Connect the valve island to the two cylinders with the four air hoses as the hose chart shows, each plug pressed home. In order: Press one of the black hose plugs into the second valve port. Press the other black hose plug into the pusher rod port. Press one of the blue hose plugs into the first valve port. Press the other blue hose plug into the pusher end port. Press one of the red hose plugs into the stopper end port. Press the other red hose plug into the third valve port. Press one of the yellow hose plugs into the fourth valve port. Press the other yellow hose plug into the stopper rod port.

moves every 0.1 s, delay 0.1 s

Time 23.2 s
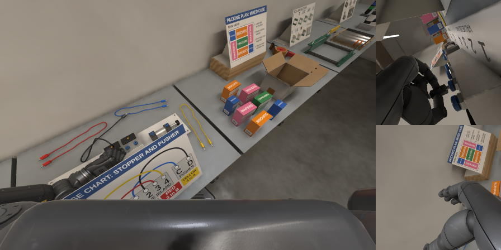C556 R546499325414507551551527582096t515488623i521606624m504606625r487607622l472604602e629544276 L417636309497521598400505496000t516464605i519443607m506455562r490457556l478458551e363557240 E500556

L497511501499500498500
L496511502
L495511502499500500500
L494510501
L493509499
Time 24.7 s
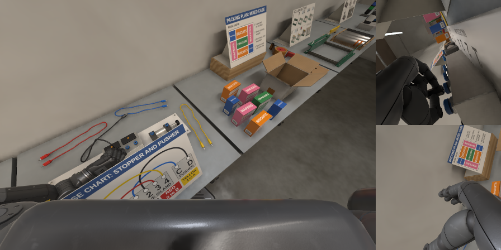C556 R546499326414507551551526582096t515488623i521606624m504606625r487607622l472604602e628544277 L417638309498521598400509496000t511462603i518442609m506455562r490457556l478458551e363559242 E500556

hold
hold
hold
L496504499
L495502498
L495502498
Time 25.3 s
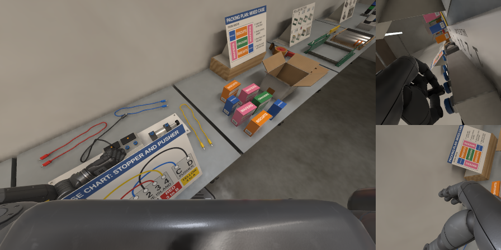C556 R546499326414507551551527582096t515488623i521606624m504606625r487607622l472604602e628544276 L417638309498521598400509496000t512462603i518442609m506455562r490457556l478458551e363559242 E500556

hold
L497504499
L497506499
L497508501
L496511503
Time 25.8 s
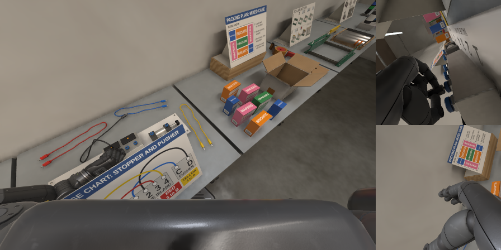C556 R546498325414507551551527582096t515488623i521606624m504606625r487607622l472604602e628544276 L417638309498521598400509496000t513462603i518442609m506455562r490457556l478458551e363558241 E500556

L494510501
L493509499
L493507497
L494507496
L495507495
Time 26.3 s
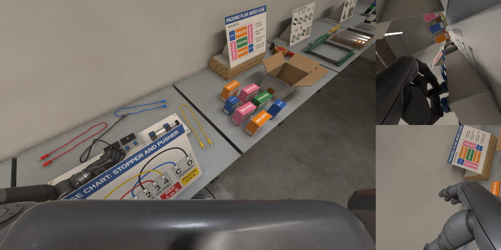C556 R546499326414507551551527582096t515488623i521606624m504606625r487607622l472604602e628544276 L416639309498521598400509496000t513462603i518441609m506455562r490457556l478458551e363559242 E500556

L497507494499500501500
L499506496
L501506498
L500506500
L500506502
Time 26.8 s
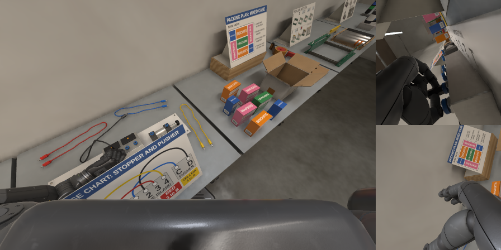C556 R546499325414507551551527582096t515488623i521606624m504606625r487607622l472604602e628544276 L417639308498521598400509496000t512462603i518441609m506455562r490457556l478458551e363559242 E500556

L498506502
L496506503
L496506501
L496506498
hold
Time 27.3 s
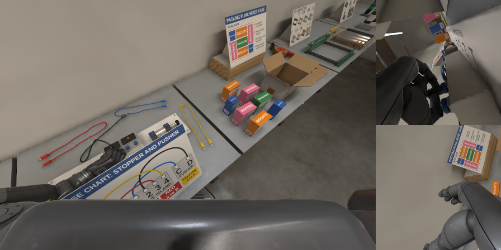C556 R546499326414507551551527582096t515488623i521606624m504606625r487607622l472604602e628544277 L416639309498521598400509497000t513462603i518441609m506455562r490457556l478458551e363560242 E500556

hold
hold
hold
hold
L499503500500500503500
L501499501500500505500
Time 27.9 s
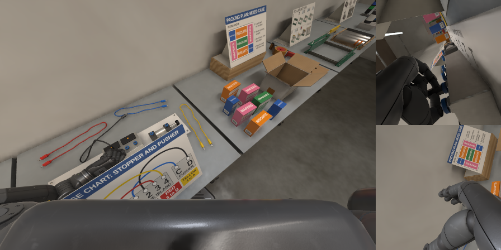C556 R546499325414507551551527582096t515488623i521606624m504606625r487607622l472604602e628544276 L416639309498521598400509496000t513462603i518441609m506455562r490457556l478458551e363559242 E500556

L501497501
L500497501
L500497501
hold
hold
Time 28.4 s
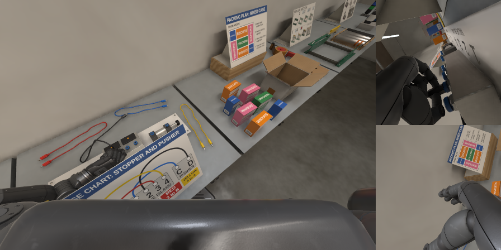C557 R546498325414507551551527582096t515488623i521606624m504606625r487607622l472604602e629544276 L417638308497521598400505496000t515462603i518441609m506455562r490457556l478458551e363558241 E500556

hold
L501499501t503489494i503515491
Lt499500500i500501500
Lt500501500i500499500
Lt500502500i500499500
Lt500502500i500499499
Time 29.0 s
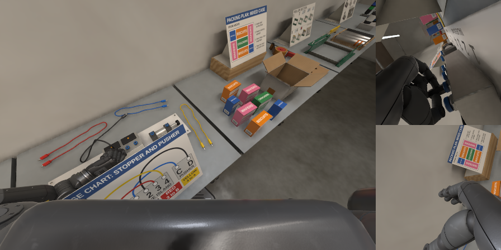C556 R546498325414507551551527582096t515488623i521606624m504606625r487607622l472604602e629544276 L417638309497520598400504496001t515463604i518440610m506455562r490457556l478458551e364558241 E500556

Lt500503500i500498499
Lt500509503i499491499m500501504r500502504l500501503
Lt501512502i499491498m500502507r500501504
Lt502509502i500494499m500501508r500502507l501502506
Lt502503500i500499499m500501507l501501503
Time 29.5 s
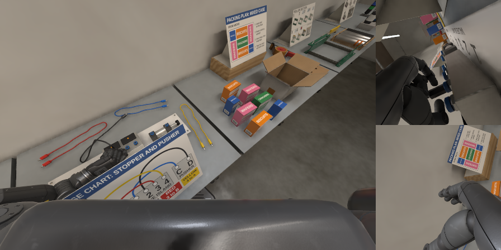C557 R546499325414507551551527582096t515488623i521606624m504606625r487607622l472604602e629544276 L417638309497521598400504496016t515475606i517431608m506457567r490458559l478459553e363558241 E500556

Lt501499501m500500505r500500504
L500500501m500500503r500500502l500500502
L500499500t499503500i499497500m500500503r500500502
L499495493t499509501i499491500m500499503r500500502
L497488485t498514508i498486508m500499503r500500502l500500502
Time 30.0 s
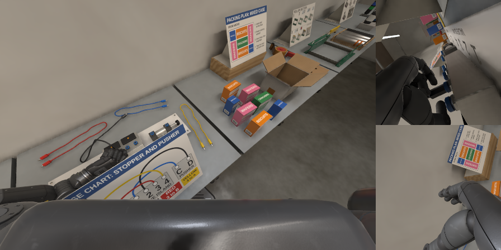C556 R546498325414507551551527582096t515488623i521606624m504606625r487607622l472604602e629544276 L417638309497521598400504496017t517476606i517430608m506457572r490459564l478460557e363558241 E500556

L491474486t499515514i499483516m500499501
L485463494500499499500t499512514r500501501l501500501
L484462503498495494500i500495508m500500499
L486468509497490489500i500500502e502479481
L488472512496488486500
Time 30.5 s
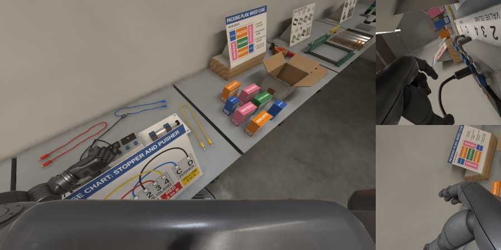C556 R546498325414507551551526582096t515488623i521606624m504606625r487607622l472604602e629544276 L411623305494523597401509492047t515495622i515411624m506456575r490460566l479460559e363545232 E500556

L488473514496487485500t500501501
L489475514495487486500
L489475516496487486500
L489476517496487486500
L489477519496487486500
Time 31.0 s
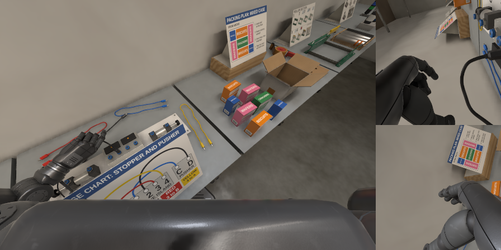C556 R546498325414507551551527582096t515488623i521606624m504606625r487607622l472604602e629544276 L404611311480534592411532468047t515496623i515411624m506456574r490460566l479460559e365537225 E500556

L489478521496487486500
L490480522496487486500
L490482524496487485500
L490484526496487485500
L492488527496488486500
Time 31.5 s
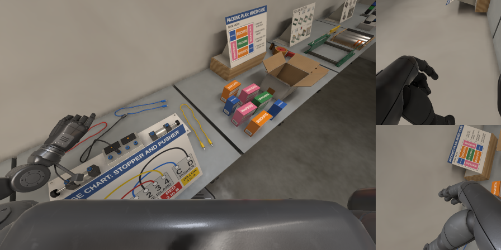C556 R546498325414507551551527582096t515488623i521606624m504606625r487607622l472604602e629544276 L398601322470547583431550447047t515496623i515411624m506456574r490460566l479460559e365535221 E500556

L492492529495487486500
L493496530495487486500
L494499532495487486500
L495502531496487486500
L496505531496487486500
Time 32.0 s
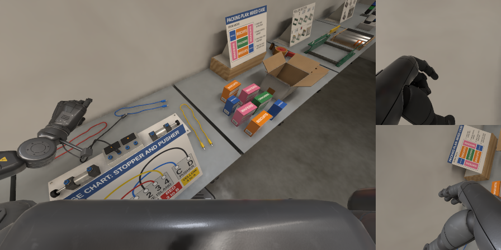C556 R546498325414507551551527582096t515488623i521606624m504606625r487607622l472604602e629544276 L395599335467560573456558432047t515496623i515411624m506456574r490460566l479460559e364541228 E500556

L497506530496487486500
L498507530495487486500
L499508530495487486500
L499509530495487486500
L500510529496487486500
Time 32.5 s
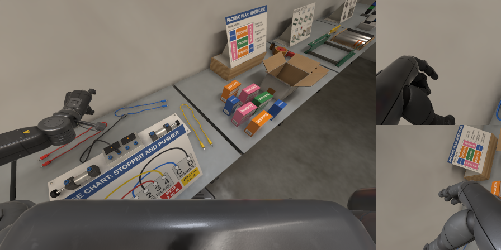C557 R546498325414507551551527582096t515488623i521606624m504606625r487607622l472604602e629544276 L393603349469574560488559420047t515496623i515411624m506456574r490460566l479460559e363551241 E500556

L500510529496486486500
L501512529496486486500
L502513528495487486500e509514532
L503516525495487486500e510513530
L503518523496487486500e511513528
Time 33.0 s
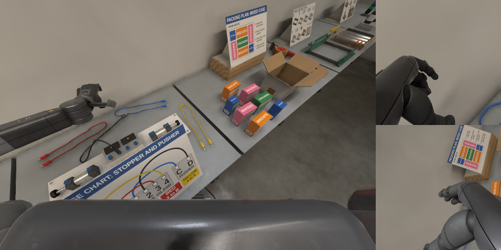C557 R546499325414507551551527582096t515488623i521606624m504606625r487607622l472604602e629544276 L393611365478586546525550417047t515496623i515411624m506456574r490460566l479460559e366561257 E500556

L504522518496487486500e512515525
L505524515496487486500e512513523
L505526511496487486500
L505528507496487486500
L506529503496487486500
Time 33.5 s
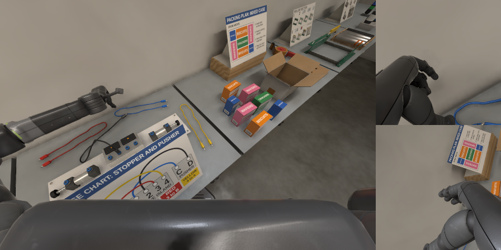C557 R546499325414507551551527582096t515488623i521606624m504606625r487607622l472604602e629544276 L395622372490593536551536422047t515496623i515411624m506456574r490460566l479460559e372568270 E500556

L506530501495487486500
L506530499495488485500
L506529497496487485500
L506529495496487486500
L506528494496488487500e507510506
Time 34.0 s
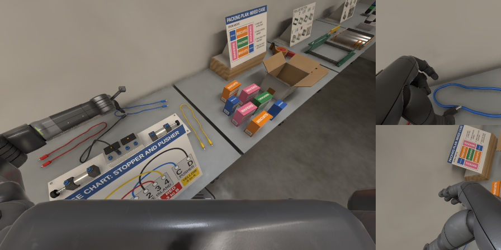C557 R546499325414507551551527582096t515488623i521606624m504606625r487607622l472604602e629544276 L399639372509596528576512436047t515496623i515411624m506456574r490460566l479460559e377575275 E500556

L506526493497492490500e505508504
L504521494498495495500
L503513496
hold
hold
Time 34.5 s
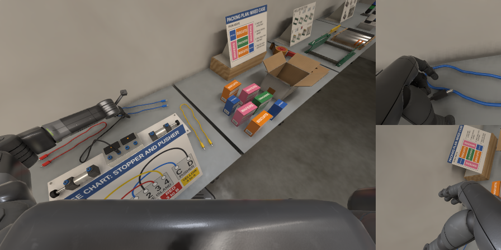C557 R546498325414507551551527582096t515488623i521606624m504606625r487607622l472604602e629544276 L402649370517595526583500445047t515496623i515411624m506456574r490460566l479460559e380579277 E500556

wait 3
L500498499
hold
L500499499
hold
hold
L498500492500501499500
L495501485500502499500
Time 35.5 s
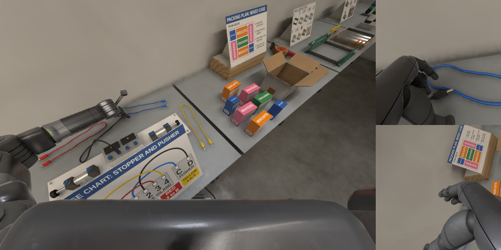C557 R546498325414507551551527582096t515488623i521606624m504606625r487607622l472604602e629544276 L402649369517595526583500445047t515496623i515411624m506456574r490460566l479460559e380579276 E500556

L494501480500502500500
L495502481501502500500
L497507488
L499511496
L500513500
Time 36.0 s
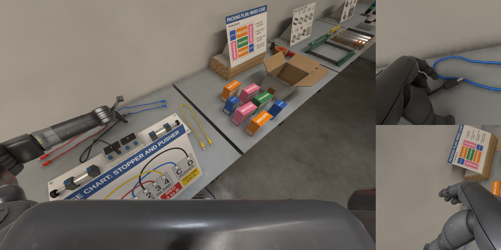C557 R546498325414507551551527582096t515488623i521606624m504606625r487607622l472604602e629544276 L400651362518595526581500442047t515496623i515411624m506456574r490460566l479460559e376577270 E500556

L501511500
L504506497
L508502494
L510500492
L511500492
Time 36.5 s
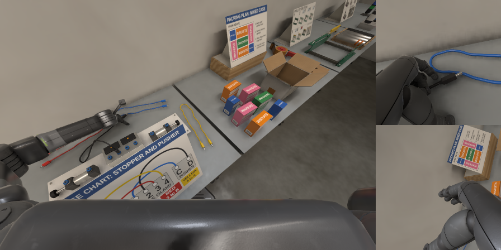C557 R546498325414507551551527582096t515488623i521606624m504606625r487607622l472604602e629544276 L401656361518595526581500442047t515496623i515411624m506456574r490460566l479460559e377580270 E500556

L511500492t499500500
L510500493
L510500493
L510499493e500498501
L506493496t499502499
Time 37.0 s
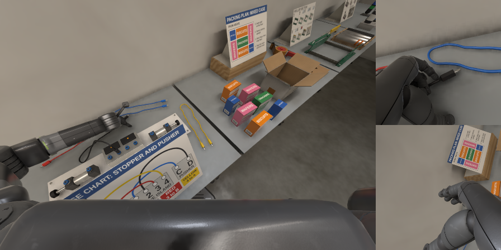C557 R546498325414507551551527582096t515488623i521606624m504606625r487607622l472604602e629544276 L406655357518595526582500442046t515495623i515411624m506456574r490460566l479460559e377580269 E500556

L499487501t500500498i500503496
L498487505t501495493i500508487
L500492507t502488485i501511484
L501496509t501489485i501510488
L501496509t501490490i501510495
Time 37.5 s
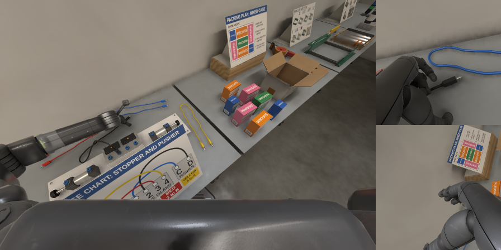C557 R546499325414507551551527582096t515488623i521606624m504606625r487607622l472604602e629544276 L407652358518595526582500442036t516489617i516420613m506456574r490460566l479460559e376579270 E500556

L502496509t501490496i501509499
L501496509t500492498i501507498m500500499r500500499
L501496509t500500499i500502500m500501500
L501496508t500501500
L501497505t501501501i500500501m500500501
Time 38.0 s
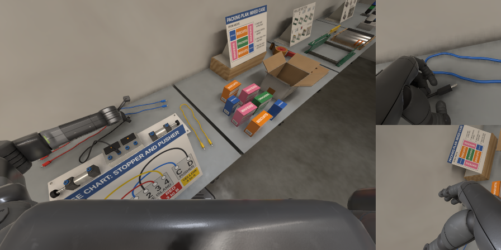C557 R546499325414507551551527582096t515488623i521606624m504606625r487607622l472604602e629544276 L408650362518595526582500442017t516476606i517432607m506456574r490460566l479460559e378579273 E500556

Lt500498500
Lt500494498i501507497m500500499
Lt501486495i503514494m500500497r500500497l500500498
Lt500499500i500499500m499500500r500500501l500501501
L498502501m500500501r500500501
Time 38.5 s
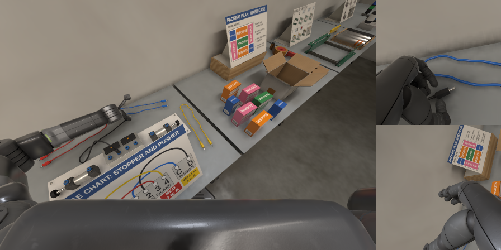C557 R546499325414507551551527582096t515488623i521606624m504606625r487607622l472604602e629544276 L408650364518595526582500442010t517472605i518438605m507457573r490460565l479460559e378579274 E500556

L495508504500501500500
L493514506
L494517505
L497516502500501500500
L499515500
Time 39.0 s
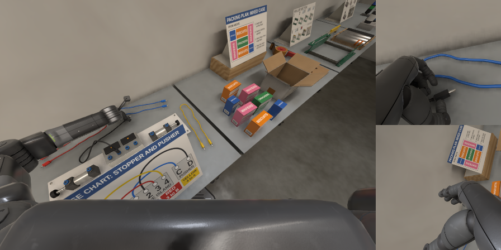C557 R546499325414507551551527582096t515488623i521606624m504606625r487607622l472604602e629544276 L406655366519595525581500441015t517474606i517432607m506457574r490460566l479461560e380581274 E500556

L499512500
L500509500
L501506499
L500503499
hold
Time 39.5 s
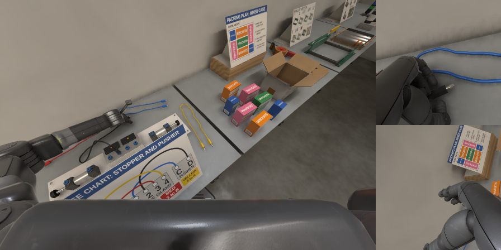C557 R546499325414507551551527582096t515488623i521606624m504606625r487607622l472604602e629544276 L405660366519595525580500441015t517474606i517432607m507457573r490460566l479461560e381584275 E500556

Lt500501501
hold
Lt500500502i500500501
Lt500496501i500504501
hold
Lt500496500i500505500
L500502500t500497500i501505500
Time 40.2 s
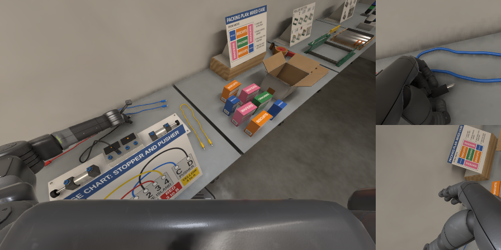C557 R546499325414507551551527582096t515488623i521606624m504606625r487607622l472604602e628544276 L405660366519595525580500441013t517473606i517434608m507457574r490460566l479461560e381584275 E500556

Li501505500
Li501505500
Lt499497500i500505500
Li499500500
Lt500495498i500505497m500500499r500499499l500499499
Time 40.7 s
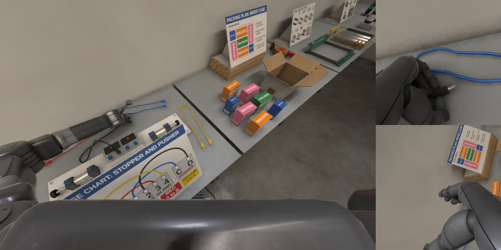C557 R546499325414507551551527582096t515488623i521606624m504606625r487607622l472604602e629544276 L405660366519595525580500441006t518469606i519441608m507457574r490460566l479461560e381584275 E500556

Lt502487494i503512493m500500497r500500497l501500497
Lt502481489i504519487
Lm500500497r500500497l501499497
Lt502480489i501519489m500500497r500500497l501500497
Lm500500497r500500497
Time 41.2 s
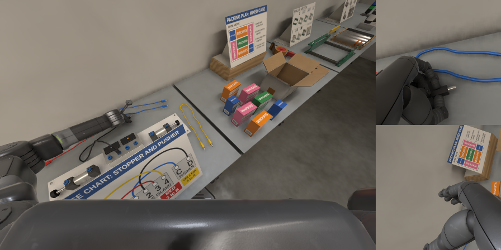C557 R546499325414507551551527582096t515488623i521606624m504606625r487607622l472604602e629544276 L406661366519595525580500441001t518466605i520443606m507457571r490460563l479461557e381584275 E500556

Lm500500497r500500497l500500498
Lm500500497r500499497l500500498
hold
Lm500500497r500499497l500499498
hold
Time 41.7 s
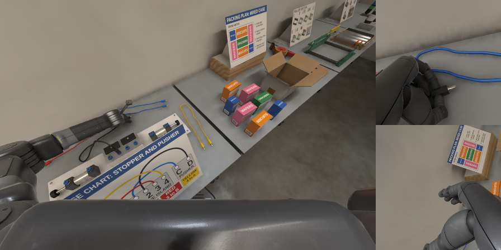C557 R546499325414507551551527582096t515488623i521606624m504606625r487607622l472604602e628544276 L406660366519595525580500441001t518466606i519443607m507457566r490459558l479461553e381584275 E500556

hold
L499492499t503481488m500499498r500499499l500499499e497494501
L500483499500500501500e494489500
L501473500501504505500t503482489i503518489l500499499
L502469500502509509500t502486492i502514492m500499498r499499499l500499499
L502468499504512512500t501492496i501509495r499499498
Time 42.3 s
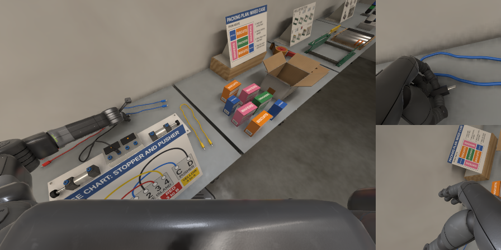C557 R546498325414507551551527582096t515488623i521606624m504606625r487607622l472604602e629544276 L406655365517595525579502439001t518465605i519443607m507456563r490458557l478459551e380581275 E500556

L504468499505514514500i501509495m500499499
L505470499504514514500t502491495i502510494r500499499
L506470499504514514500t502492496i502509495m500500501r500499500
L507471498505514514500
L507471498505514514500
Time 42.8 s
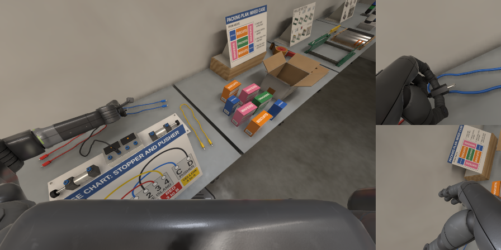C557 R546498325414507551551527582096t515488623i521606624m504606625r487607622l472604602e629544276 L407639366501595530560523424002t518466606i519443608m507454562r490457555l478458550e376575272 E500556

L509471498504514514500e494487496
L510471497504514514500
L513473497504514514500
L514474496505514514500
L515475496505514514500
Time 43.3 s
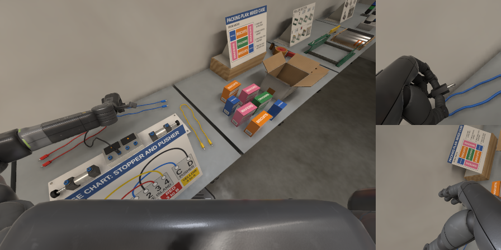C557 R546499325414507551551527582096t515488623i521606624m504606625r487607622l472604602e629544276 L411626365487592538535540415002t519466606i519443608m507455562r490457555l478458550e373570270 E500556

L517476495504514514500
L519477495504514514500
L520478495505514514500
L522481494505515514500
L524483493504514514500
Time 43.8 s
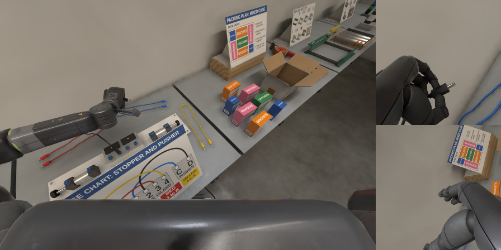C557 R546499325414507551551527582096t515488623i521606624m504606625r487607622l472604602e629544276 L419614363475583549502551414002t519466606i519443608m507455562r490457555l478458550e371567268 E500556

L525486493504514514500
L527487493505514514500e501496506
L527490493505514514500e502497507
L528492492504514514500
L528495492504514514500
